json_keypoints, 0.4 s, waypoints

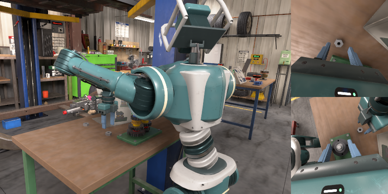R 320 41 1027, -5 57 -82, 100 10 0, 51. L 438 136 918, 0 0 -100, 35 -94 1, 57. Base. Camera -451 655 1305, 74 -64 -22, -65 -76 4
{"right": {"points": [326.6, -27.2, 1125.5, 285.0, 38.0, 1027.0, 355.9, 44.8, 1027.4]}, "left": {"points": [437.5, 137.0, 1037.9, 451.3, 100.5, 918.1, 424.1, 172.4, 917.7]}, "base": [0.0, 0.0, 0.000]}

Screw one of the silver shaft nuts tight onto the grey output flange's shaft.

{"right": {"points": [327.7, -33.9, 1143.4, 286.2, 31.3, 1044.9, 357.1, 38.1, 1045.3]}, "left": {"points": [437.4, 137.0, 1038.2, 451.3, 100.5, 918.4, 424.1, 172.4, 918.0]}}
